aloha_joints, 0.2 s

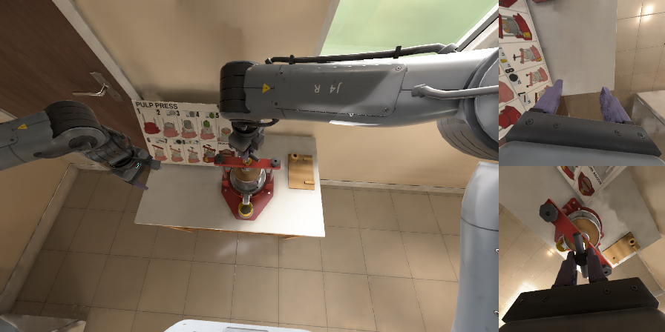R joints 122 -2 -122 89 -58 33 -58, 483 30 312, 0 0 -100, 86 -52 0, 23. L joints 121 62 -133 117 -71 6 -147, 411 359 230, 0 0 -100, -95 31 0, 70. Torso joints 531. Base. Head 4 66. Camera 219 4 801, 41 3 -91, 7 -100 0
[2.108, 1.084, -2.315, 2.041, -1.231, 0.100, -2.572, 0.74, 2.129, -0.031, -2.134, 1.549, -1.005, 0.570, -1.017, 0.24, 0.531, 0.000, 0.000, 0.000, 0.070, 1.151]

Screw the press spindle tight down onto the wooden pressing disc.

[2.107, 1.085, -2.315, 2.042, -1.230, 0.100, -2.572, 0.74, 2.086, -0.012, -2.078, 1.533, -1.080, 0.535, -0.663, 0.00, 0.531, 0.000, 0.000, 0.000, 0.070, 1.151]
